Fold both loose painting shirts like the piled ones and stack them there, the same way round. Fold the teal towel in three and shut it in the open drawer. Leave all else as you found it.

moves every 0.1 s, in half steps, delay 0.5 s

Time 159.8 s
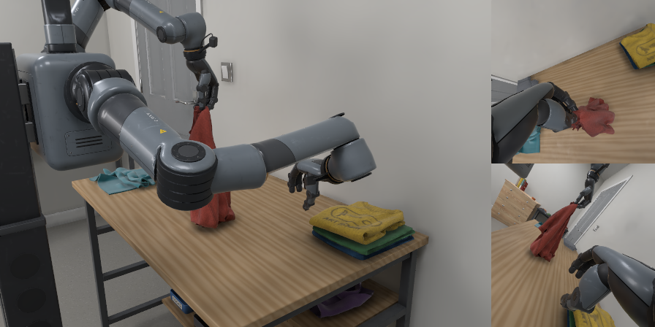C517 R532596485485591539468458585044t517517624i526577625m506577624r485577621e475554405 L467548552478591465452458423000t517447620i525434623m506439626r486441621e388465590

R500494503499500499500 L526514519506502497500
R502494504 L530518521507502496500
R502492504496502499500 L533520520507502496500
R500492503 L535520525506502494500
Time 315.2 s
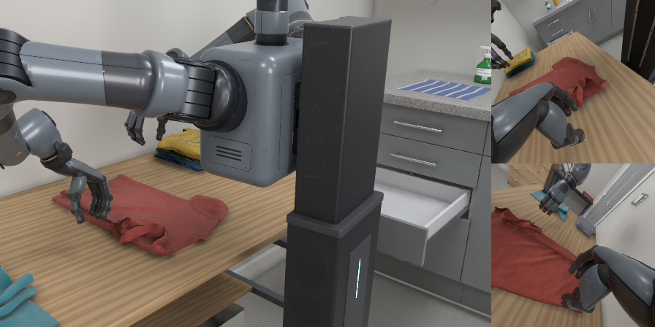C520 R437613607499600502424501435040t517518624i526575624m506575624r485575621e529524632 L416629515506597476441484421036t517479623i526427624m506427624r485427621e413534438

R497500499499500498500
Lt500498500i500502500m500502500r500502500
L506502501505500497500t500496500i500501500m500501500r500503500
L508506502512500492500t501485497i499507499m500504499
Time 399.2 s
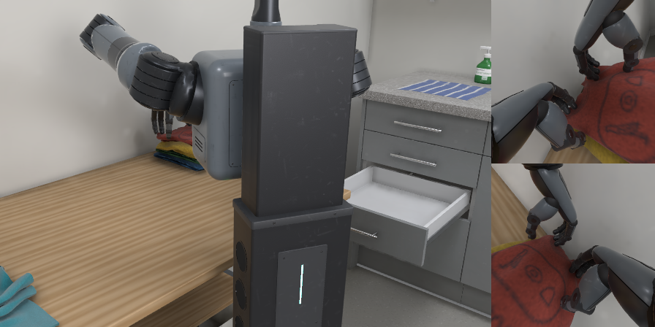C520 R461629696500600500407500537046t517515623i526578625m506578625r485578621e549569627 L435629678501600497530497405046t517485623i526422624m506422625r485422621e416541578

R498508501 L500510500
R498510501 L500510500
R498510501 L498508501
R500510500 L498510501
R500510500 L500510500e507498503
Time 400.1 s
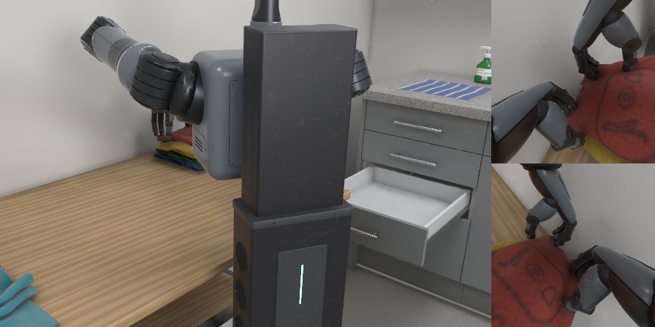C520 R461631696499600500407500538046t517515623i526578625m506578625r485578621e547570627 L435631678501600497530497405046t517485623i526422624m506422625r485422621e416543578

hold
R500492500t500505500i500495500m500495499r500495500 L500490500t500495500i500505499m500505500r500505500
R502472499m500495500 L501468497
R501452497502500503500t501514498i499493499m500496499r501494500 L500448496503500501500t500500501i500502500m500501500r500505500
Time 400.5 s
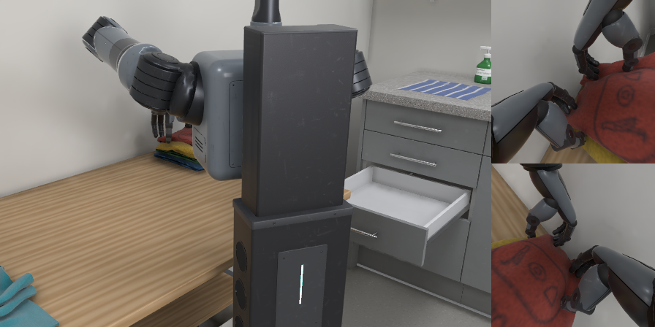C520 R461632696499600500407499538046t517515623i526578625m506578625r485578621e547570627 L435633678501600497530497405046t517485623i526422625m506422625r485422621e417543579

R501442494t502528493i499485497m500492498r500495500 L499438491506500501500t501487498i499508499m500503499r501506500
R504438488502502503500t503532489i499482495m500490497r500495500 L500434481506502501500t502473493i499516497m500507498e483454473
R508436479502506503500t499489502i500505501m500502501r500502500 L499432465506504501500t502471491i499517495m500509497r500504500e475448461
R512436466501510502500e557464504 L496436446506504501500t499511502i501493501m500498501r500496500e463450445
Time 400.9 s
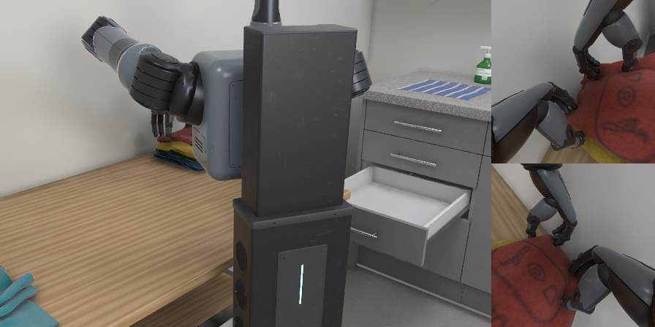C520 R461631696500600500407500538041t517518623i526575625m506575624r485576621e547570627 L435631678501600497530497405041t517482623i526425625m506424625r485424621e416543579

R515444457501510502500 L494448435504504502500m500495502e461458442
R510468470 L495472458
R502494489 Lr500499500
R499506503497500499500
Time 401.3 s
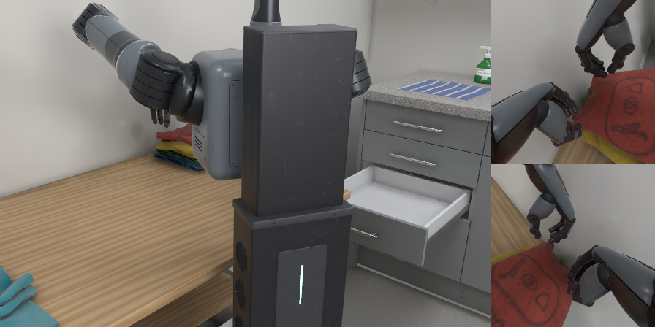C520 R461620695497600501408497538004t519543618i525560622m506567623r485570621e553566628 L435620676500600500530500405021t518469621i525434624m506429624r485430621e413535574

hold
hold
hold
hold
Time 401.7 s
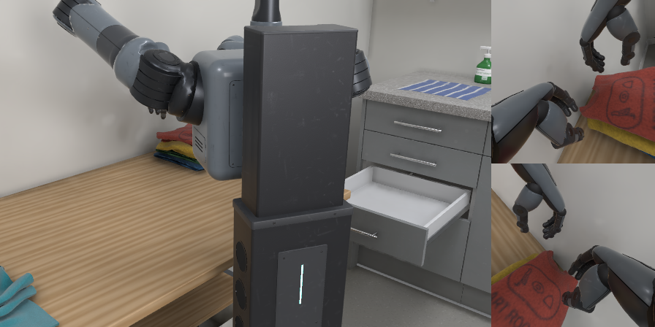C520 R464608688496600503410495543035t517521623i526572624m506573625r485573621e564559629 L434609665499600504527505404033t517477623i526428624m506427624r485427621e406526564

R500494500e500492500 L500492500e500492500
R501482502e500480500 L501480502e500480500
R500466500e500466500 L500466500e500466500
R501452497e500458500 L501454497e499458498
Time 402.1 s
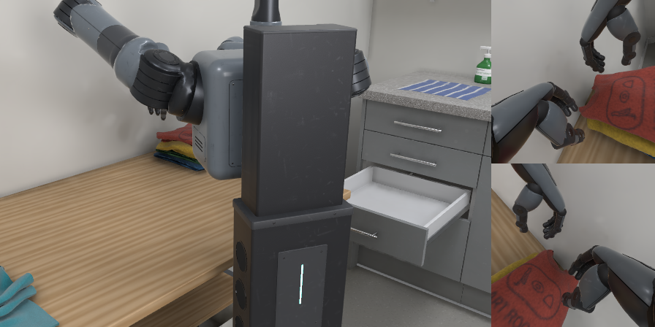C520 R464609688496600502410496543036t517520623i526572624m506573625r485573621e563560629 L434609666499600503527504404036t517480623i526427625m506427625r485427621e406526564

R501444497e500454500 L501444497e500452496
R500450500e500456500 L500450500e501454497
R501458502e500458500 L498460501e500460500
R501462502e500460500 L498464501e500462500
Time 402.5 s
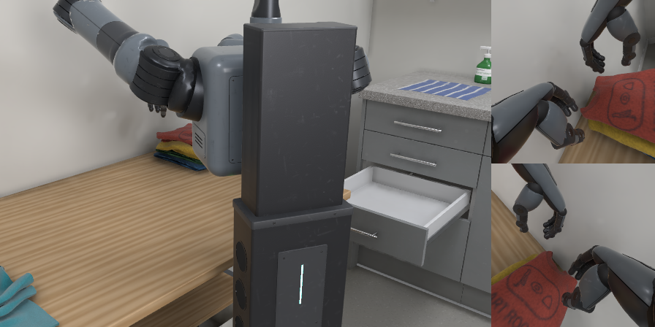C520 R464606688496600502410496543036t517520623i526572624m506573625r485573621e564557629 L434606666499600503527503404036t517480623i526427625m506427625r485427621e406524564

R500462500e500462500 L500462500e500462500
R499462498e500462500 L502462499e500462500
R499462498e500462500 L501462497e500462500
R500462500e500462500 L500462500e500462500
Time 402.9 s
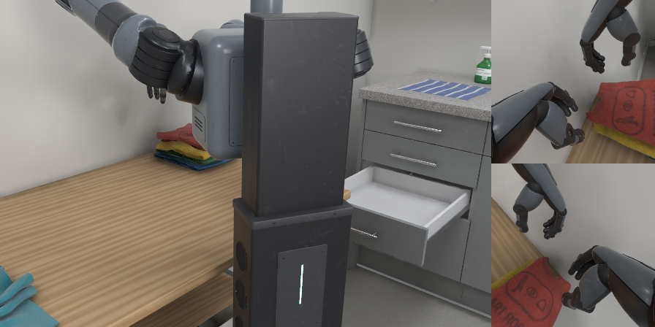C520 R464596688496600502410496543036t517520623i526572624m506573625r485573621e564548629 L434596665499600504527504404036t517480623i526427625m506427625r485427621e406514563

R500464500e500462500 L498464501e500462500
R500462500e500462500 L500464500e500462500
R500466500e500464500 L500466500e498464501
R500476500e500470500 L500474500e499468503
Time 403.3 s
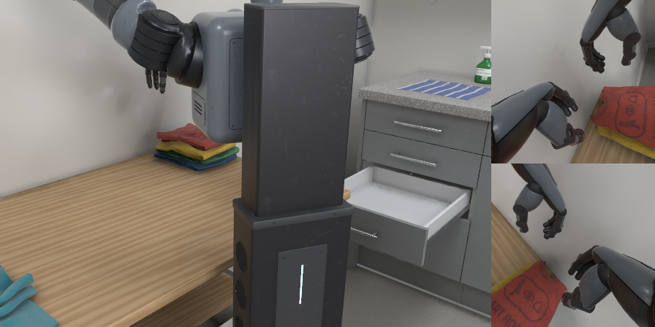C520 R464587688496600502410496543036t517520623i526572624m506573625r485573621e564539629 L434587666499600503527504404036t517480623i526427625m506427625r485427621e406506563

R500490500
hold
hold
R500498500
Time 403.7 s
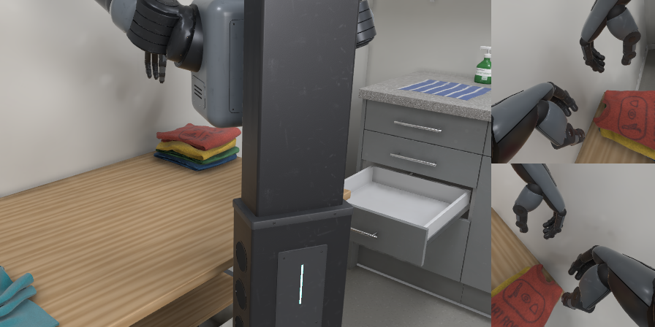C520 R464579688496600502410496543036t517520623i526572624m506573625r485573621e564531629 L434579666499600503527504404036t517480623i526427625m506427625r485427621e407498563

hold
R501498494 L501498494
R503506475500504500500 L499504479500502500500
R508516452500510500500 L492514462500504500500
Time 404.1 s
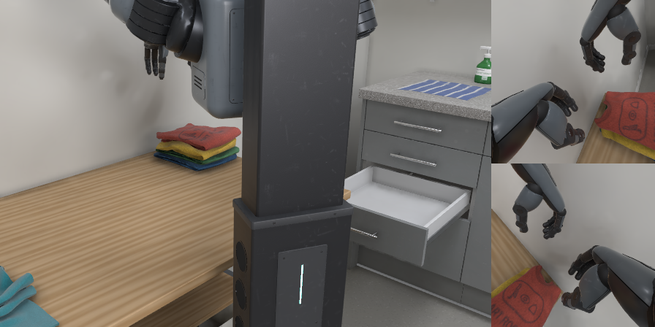C520 R464577688496600502410496543036t517520623i526572624m506573625r485573621e563527629 L434577666499600503527503404036t517480623i526427625m506427625r485427621e407494564

R511522436500512500500 L490520447502504499500
R511522424501512502500 L489520438502506499500
R510526415500514500500 L488524432500506500500
R511528410500516500500 L487528428500506500500e466508450
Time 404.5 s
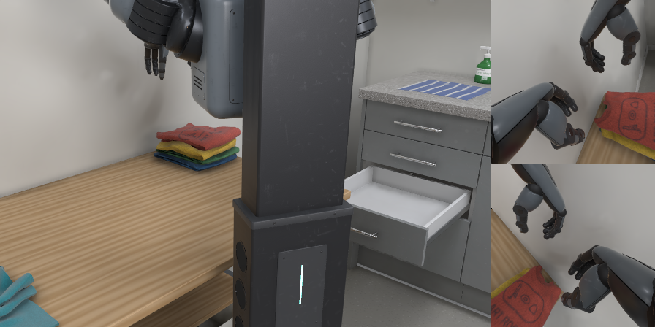C520 R464577687496600502410495544036t517520623i526572624m506573625r485573621e564527629 L434577665499600503527504404036t517480623i526427625m506427625r485427621e406494564

R513532404500516500500 L485530424500508500500e467508445
R513534402500518500500 L486532421500508500500
R514534399500518500500 L486532419499508498500
R511530398500516500500 L484530420499508498500e465532427
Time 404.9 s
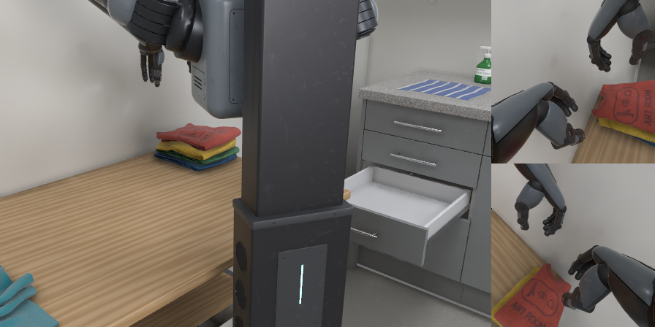C520 R466581672496600503414495551036t517520623i526572624m506573625r485573621e573529627 L432581653499600504523504403036t517480623i526427625m506427625r485427621e400495556

R513530402500516500500 L484530423500508500500
R512530407500516500500e500532493 L483530425500506500500
R511530413500514500500e494532494 L488526432500506500500
R510526423500514500500e488532496 L489524438500506500500
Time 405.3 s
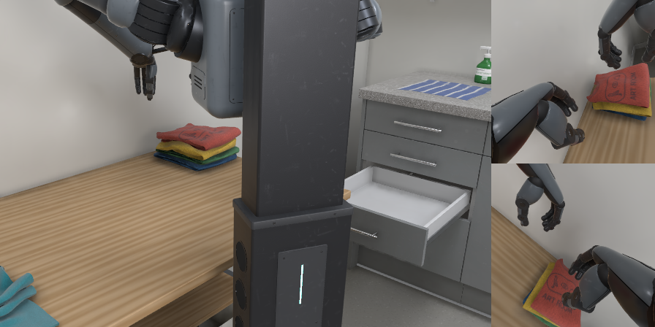C520 R469588651496600503422495562036t517520623i526572624m506573625r485573621e581534625 L429588636499600505518505402036t517480623i526427625m506427625r485427621e392498544

R509522433500512500500 L492522446499506498500
R507518444500508500500 L493518455499504498500
R505512466499504498500 L496510474
R502504489499502498500 L497504492500502500500
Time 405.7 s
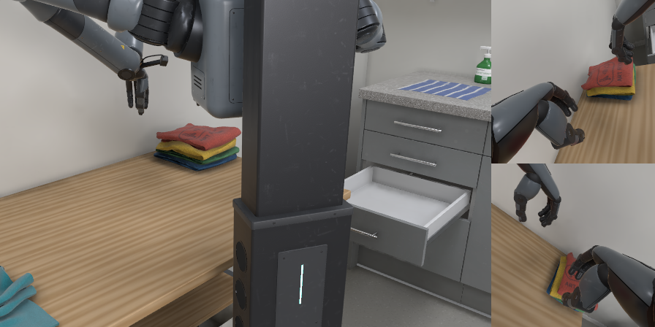C520 R472595630496600504430494571036t517520623i526572624m506573625r485573621e583541623 L426595620499600505513505401036t517480623i526427625m506427625r485427621e387504528

hold
hold
hold
L502500499
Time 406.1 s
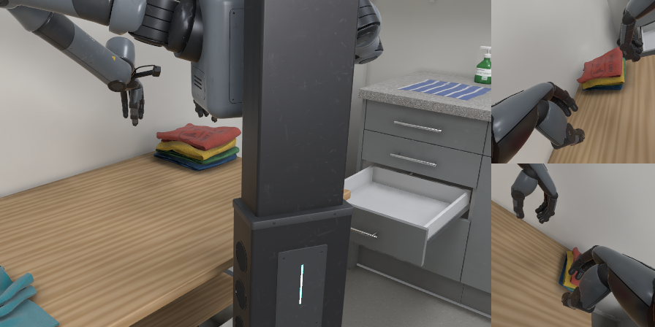C520 R474599616496600504436494576036t517520623i526572624m506573625r485573621e581548621 L424599609500600505509505401036t517480623i526427625m506427625r485427621e385506516

B499500498
B497500491
B495500480
R503500501 L503498501 B492500468
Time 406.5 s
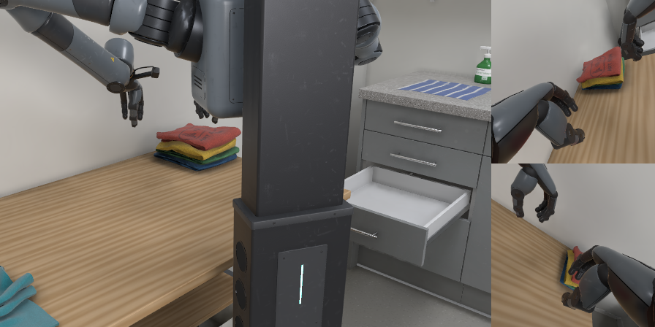C520 R475599616496600504436495577036t517520623i526572624m506573625r485573621e580549621 L424599609499600505508505400036t517480623i526427625m506427625r485427621e385507515

B489500458
B486501450
B484501443
R502498499 L502498499 B481501436
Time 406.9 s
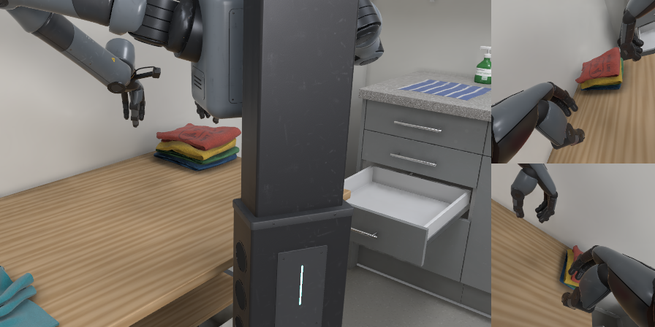C520 R476599616497600504437495578036t517520623i526572624m506573625r485573621e581549620 L426599609500600505507505400036t517480623i526427625m506427625r485427621e386507516

B480501430
L502500499 B479501425
R502500499 B478502423
R502500499 B477502420
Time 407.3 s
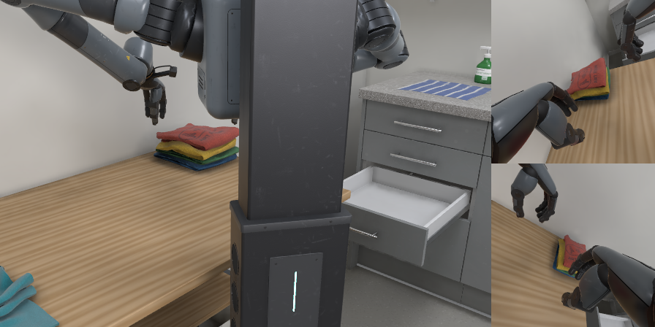C520 R491599615497600504448495585036t517520623i526572624m506573625r485573621e594549607 L441599615500600505493505400036t517480623i526427625m506427625r485427621e388507527

B477502420
B477502421
B478502424
B479502427
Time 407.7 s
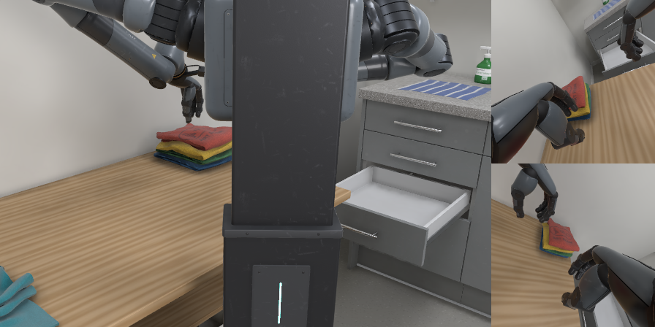C520 R512599611498600505465495593036t517520623i526572624m506573625r485573621e614549581 L462599620501600505475505403036t517480623i526427625m506427625r485427621e395507545

B481501434
B483501440
R498500501 B485501447
L498500501 B487501453
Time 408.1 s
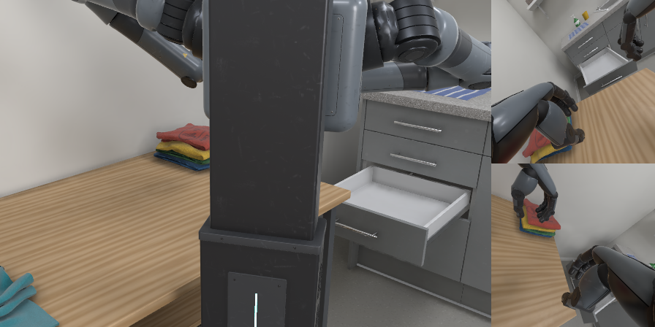C520 R540599597499600505491495599036t517520623i526572624m506573625r485573621e629549545 L495599619503600505450505414036t517480623i526427625m506427625r485427621e408507563

R498500501 B489501463
L498500501 B492501473
B495501484
R498500504 L497500502
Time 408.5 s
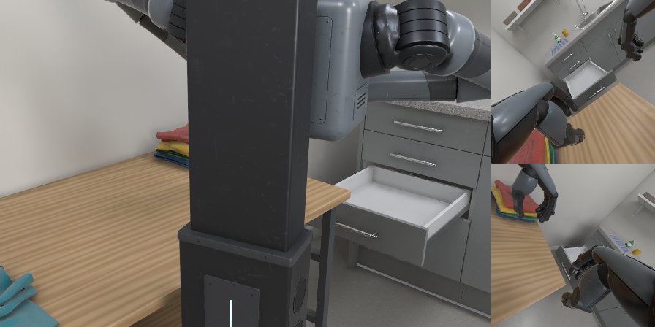C520 R557599582500600505511495599036t517520623i526572624m506573625r485573621e634549513 L517599613503600504434505425036t517480623i526427625m506427625r485427621e421507576

B493500499
B482500500
B468500501
B457500502
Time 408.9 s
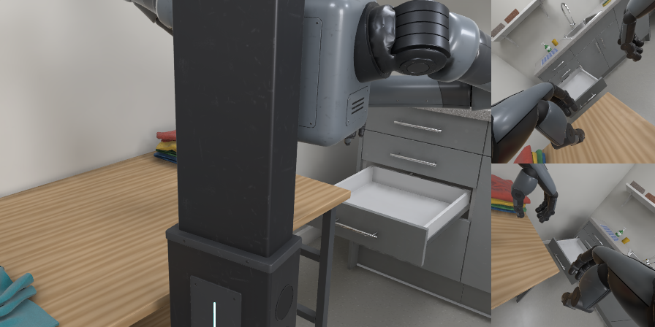C520 R565599574501600505521495598036t517520623i526572624m506573625r485573621e634549494 L528599609504600504427505432036t517480623i526427625m506427625r485427621e431507582

B448500503
B442500503
B438500503
B437500502
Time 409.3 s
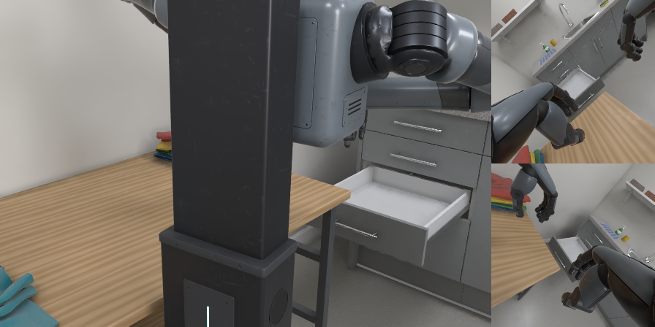C520 R564600570501600505522495597036t517520623i526572624m506573625r485573621e632549489 L527600605504600503426505433036t517480623i526427625m506427625r485427621e430507579

B440500501
B445500501
B454500501
B465500501
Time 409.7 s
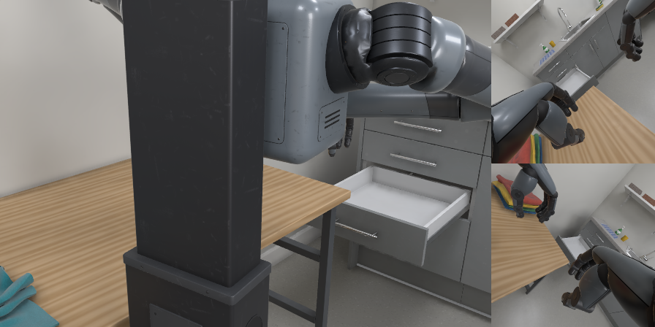C520 R550599549501600505522495597036t517520623i526572624m506573625r485573621e620549471 L513599584504600504426505433036t517480623i526427625m506427625r485427621e418507561

B477500501
B489500501
B498500503
B501500507
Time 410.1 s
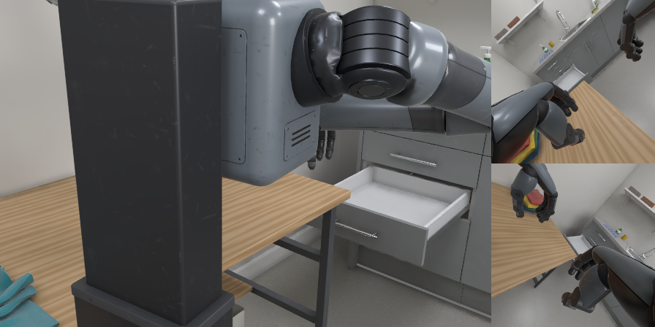C520 R536599527501600506521494598036t517520623i526572624m506573625r485573621e606549450 L499599562504600504426506433036t517480623i526427625m506427625r485427621e403507539

B501500515
B500500524
R496498498 L496498498 B500500532
B500500539
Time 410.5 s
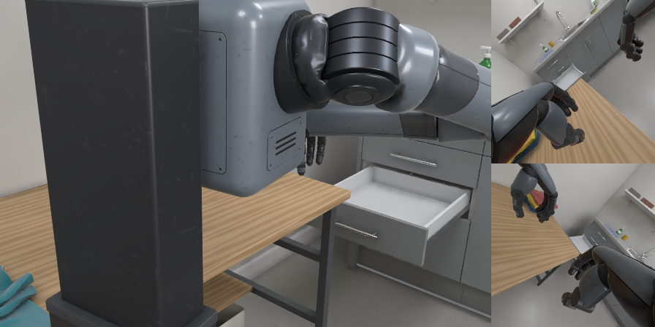C520 R531599520501600506521494598036t517520623i526572624m506573625r485573621e600549441 L494599555504600504427506432036t517480623i526427625m506427625r485427621e397507529

R498500501 L497500499 B500500546
L498502501500498500500 B500500551
B500500557
R497500499 B500500562
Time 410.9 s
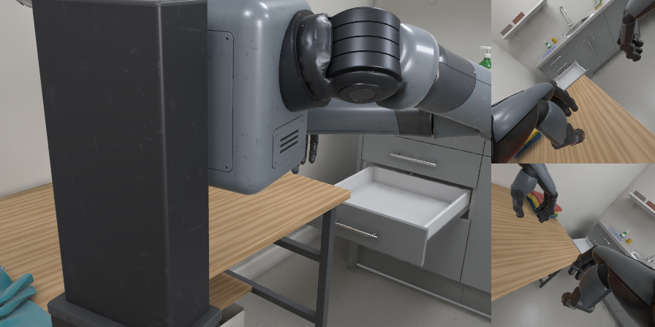C520 R528599524501600505517495598036t517520623i526572624m506573625r485573621e600549447 L489599557504600504430505429036t517480623i526427625m506427625r485427621e393507526

B500500568
B500500573
B500500576
B500500579
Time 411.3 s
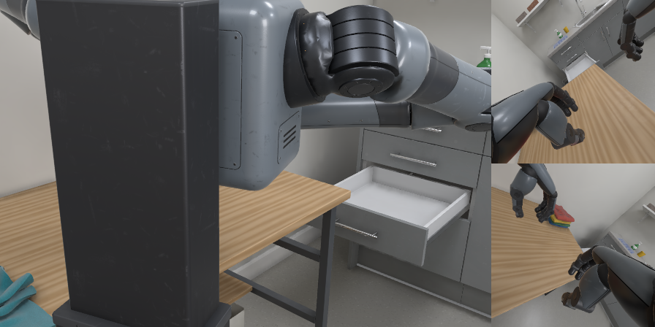C520 R514599529500600505503495600036t517520623i526572624m506573625r485573621e596549463 L471599557503600504440505420036t517480623i526427625m506427625r485427621e380507513

L499498498 B500500581
B500500583
R499498498 L499500498 B499500584
B499500585
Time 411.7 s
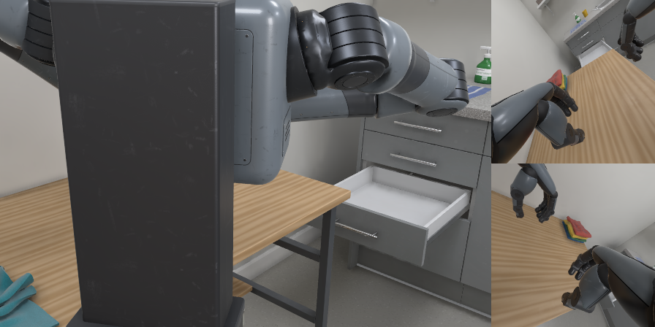C520 R490599535499600505480495598036t517520623i526572624m506573625r485573621e587549486 L442599552502600505460505408036t517480623i526427625m506427625r485427621e365507492

B500500584
B500500584
B500500581
B500500579
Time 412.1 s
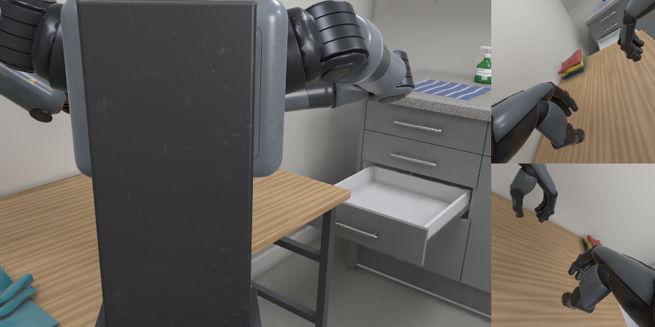C520 R463599535498600505457495590036t517520623i526572624m506573625r485573621e570549511 L413599540501600505484505401036t517480623i526427625m506427625r485427621e353507463

B500500576
B500500573
B500500568
B500500563
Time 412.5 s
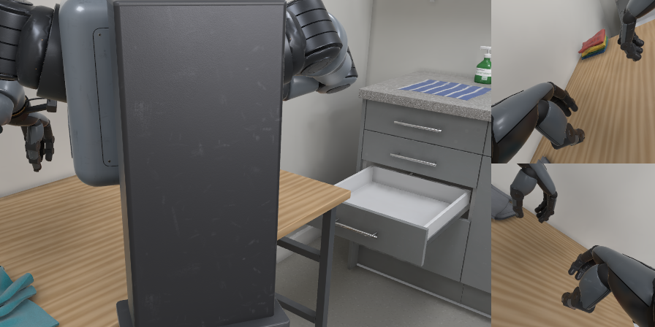C520 R440599529497600504438495579036t517520623i526572624m506573625r485573621e546549531 L390599523500600505506505400036t517480623i526427625m506427625r485427621e348507431

B499500557
R503500501 B499500551
R503500501 L503498501 B500500546
B500500539
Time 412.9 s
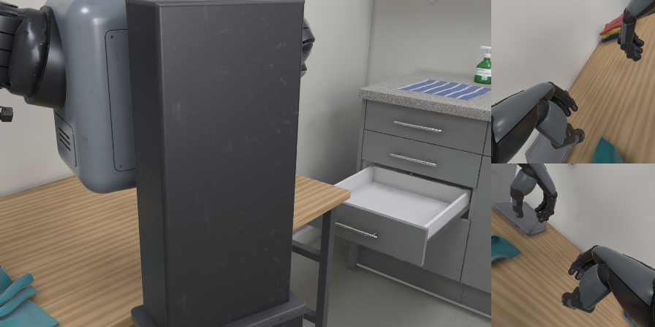C520 R416599516496600503420495560036t517520623i526572624m506573625r485573621e520549544 L368599497498600505531506405036t517480623i526427625m506427625r485427621e351507401

L499500503 B500500531
R501500502 B500500524
L501500502 B500500517
R502500503 L502500503 B500500510
